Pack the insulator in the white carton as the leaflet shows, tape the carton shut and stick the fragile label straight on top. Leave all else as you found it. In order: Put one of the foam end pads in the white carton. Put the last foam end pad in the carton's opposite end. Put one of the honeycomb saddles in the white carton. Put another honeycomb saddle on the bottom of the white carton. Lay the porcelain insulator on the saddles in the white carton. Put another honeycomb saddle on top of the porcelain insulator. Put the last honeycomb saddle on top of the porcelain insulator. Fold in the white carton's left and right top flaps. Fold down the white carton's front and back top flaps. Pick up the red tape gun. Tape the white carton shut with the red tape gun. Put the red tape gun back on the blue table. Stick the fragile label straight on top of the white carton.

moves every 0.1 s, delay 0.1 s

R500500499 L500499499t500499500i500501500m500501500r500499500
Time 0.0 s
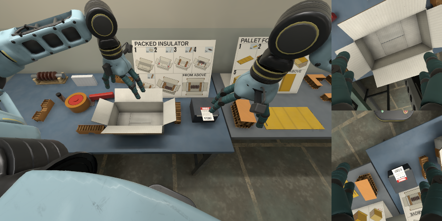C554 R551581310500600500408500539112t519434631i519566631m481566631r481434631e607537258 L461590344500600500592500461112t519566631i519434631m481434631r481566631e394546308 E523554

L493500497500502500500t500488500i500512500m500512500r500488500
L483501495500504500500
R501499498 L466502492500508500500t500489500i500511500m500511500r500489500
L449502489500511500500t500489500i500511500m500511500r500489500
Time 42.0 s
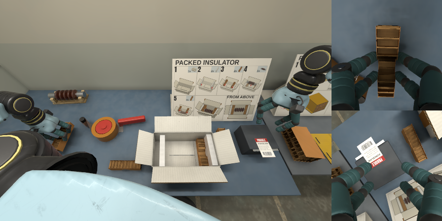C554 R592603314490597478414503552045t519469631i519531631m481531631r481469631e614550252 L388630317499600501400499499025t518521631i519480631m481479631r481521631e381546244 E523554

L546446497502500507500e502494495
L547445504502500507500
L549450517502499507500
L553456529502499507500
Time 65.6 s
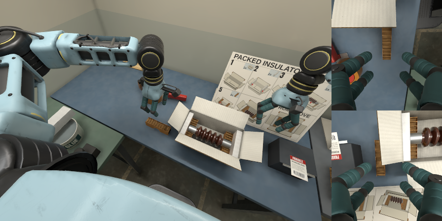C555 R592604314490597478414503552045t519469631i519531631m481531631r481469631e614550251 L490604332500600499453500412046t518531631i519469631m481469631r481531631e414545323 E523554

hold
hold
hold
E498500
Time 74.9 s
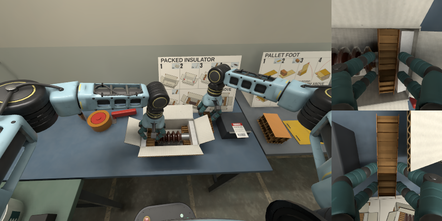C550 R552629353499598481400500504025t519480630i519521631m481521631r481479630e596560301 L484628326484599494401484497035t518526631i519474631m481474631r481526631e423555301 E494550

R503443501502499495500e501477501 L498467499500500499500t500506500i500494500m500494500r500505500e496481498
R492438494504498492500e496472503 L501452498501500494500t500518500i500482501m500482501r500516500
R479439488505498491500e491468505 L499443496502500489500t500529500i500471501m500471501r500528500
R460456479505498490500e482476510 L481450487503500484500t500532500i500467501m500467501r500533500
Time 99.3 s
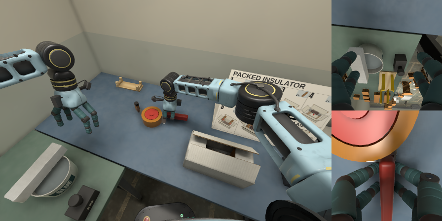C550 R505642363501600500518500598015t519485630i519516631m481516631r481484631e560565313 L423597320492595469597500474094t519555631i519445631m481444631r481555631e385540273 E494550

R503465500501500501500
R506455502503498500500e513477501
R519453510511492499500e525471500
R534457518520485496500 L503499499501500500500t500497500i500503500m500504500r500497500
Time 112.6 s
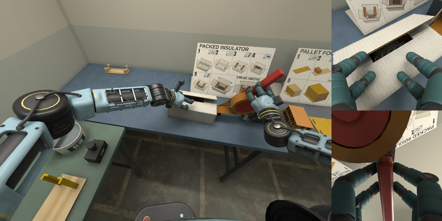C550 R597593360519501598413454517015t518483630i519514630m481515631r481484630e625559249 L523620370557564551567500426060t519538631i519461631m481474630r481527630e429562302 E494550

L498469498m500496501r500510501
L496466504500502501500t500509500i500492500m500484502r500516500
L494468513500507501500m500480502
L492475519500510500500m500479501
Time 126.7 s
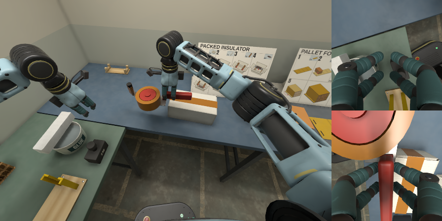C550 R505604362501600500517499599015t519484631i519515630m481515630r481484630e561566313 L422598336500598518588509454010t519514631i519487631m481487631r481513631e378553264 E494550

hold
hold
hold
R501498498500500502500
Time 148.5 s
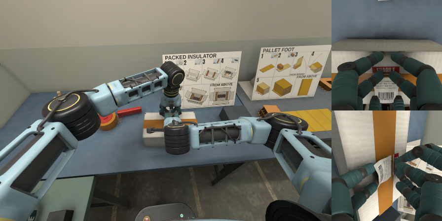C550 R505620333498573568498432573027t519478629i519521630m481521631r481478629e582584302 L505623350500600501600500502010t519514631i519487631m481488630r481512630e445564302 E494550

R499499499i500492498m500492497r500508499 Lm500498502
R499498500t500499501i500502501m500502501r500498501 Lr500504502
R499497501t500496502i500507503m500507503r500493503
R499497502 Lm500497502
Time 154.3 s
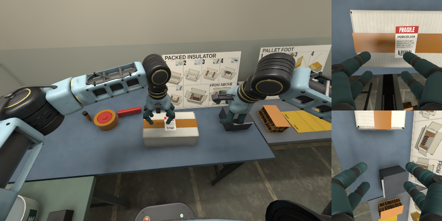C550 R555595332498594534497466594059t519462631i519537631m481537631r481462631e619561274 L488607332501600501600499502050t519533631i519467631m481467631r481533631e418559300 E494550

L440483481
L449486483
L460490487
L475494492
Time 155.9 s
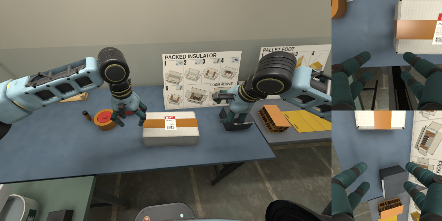C550 R555595332499594534497466594059t519462631i519537631m481537631r481462631e619560274 L468601326500600500600500502050t519533631i519467631m481467631r481533631e400556291 E494550

done
